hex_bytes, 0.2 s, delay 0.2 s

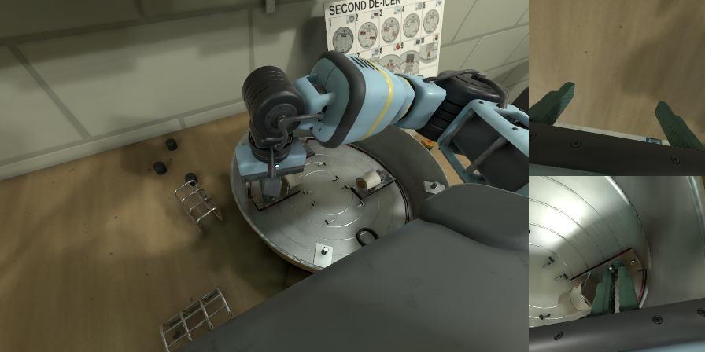R 10 373 256, 0 100 1, -97 0 -23, 7. L -465 264 -58, 1 100 0, 90 -1 43, 110. Base. Head -26 52. Camera 413, 0 78 62, 100 0 0

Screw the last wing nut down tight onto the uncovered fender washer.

800800800800800800BE8800800800800800800000800800800800800
